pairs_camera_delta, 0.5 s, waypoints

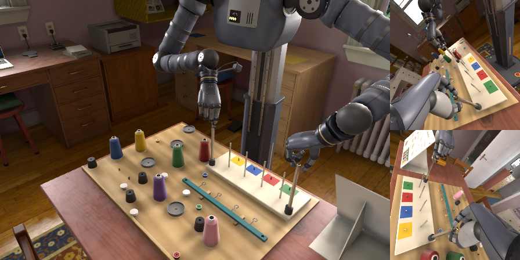R 66 -28 1054, 0 85 52, 3 52 -85, 7, tips 15 31 125, 15 63 125, 6 43 74, -10 40 65, -21 39 59. L 294 100 842, 2 85 52, 74 34 -58, 7, tips 15 -31 124, 15 -63 125, 7 -43 69, -10 -41 61, -21 -38 57. Base. Camera 746, -1 -85 -52

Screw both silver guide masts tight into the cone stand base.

R: position x=+0 y=+0 z=+0 rotation rx=+0.0 ry=-41.4 rz=-25.7 grip=+1 thumb thumb_x=+0 thumb_y=+0 thumb_z=+0 index index_x=+0 index_y=+0 index_z=+0 middle middle_x=+0 middle_y=+0 middle_z=+0 ring ring_x=+0 ring_y=+0 ring_z=+0 little little_x=+0 little_y=+0 little_z=-1 | L: position x=+0 y=+0 z=+0 rotation rx=-0.4 ry=-41.8 rz=-24.9 grip=+1 thumb thumb_x=+0 thumb_y=+0 thumb_z=+0 index index_x=+0 index_y=+1 index_z=+0 middle middle_x=+0 middle_y=+0 middle_z=+3 ring ring_x=+0 ring_y=+0 ring_z=+4 little little_x=+0 little_y=+0 little_z=+1 | base forward=+0 left=+0 turn_left=+0.0
